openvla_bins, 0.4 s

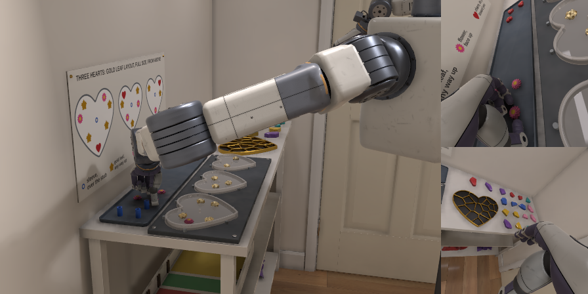R 416 -266 1521, -1 96 28, -70 -20 68, 96, tips 15 -12 123, 21 106 124, 4 106 125, -13 107 122, -28 104 102. L -177 146 1190, 0 96 27, 22 27 -94, 16, tips 17 -25 106, 17 -68 107, 6 -43 74, -9 -40 66, -21 -39 59. Base. Camera 456, 0 -96 -27

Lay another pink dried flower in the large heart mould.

128 128 128 128 128 128 255 128 128 128 128 128 128 128 128 128 128 128 128 128 128 128 128 128 128 128 128 128 22 128 124 128 129 132 128 128 128 128 128 128 128 128 128 128 128 128 128
